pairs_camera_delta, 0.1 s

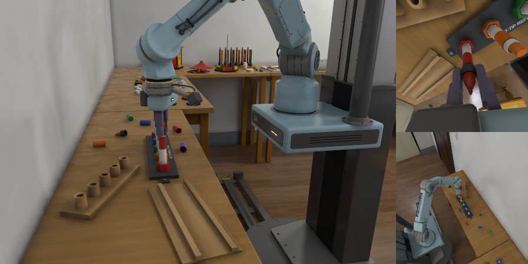R -89 -5 814, 0 95 30, 23 -29 93, 20. Base. Camera 361, 0 -95 -30

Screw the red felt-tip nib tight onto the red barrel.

position x=-3 y=+0 z=+2 rotation rx=+0.0 ry=+19.5 rz=+6.2 grip=-20 | base forward=+0 left=+0 turn_left=+0.0
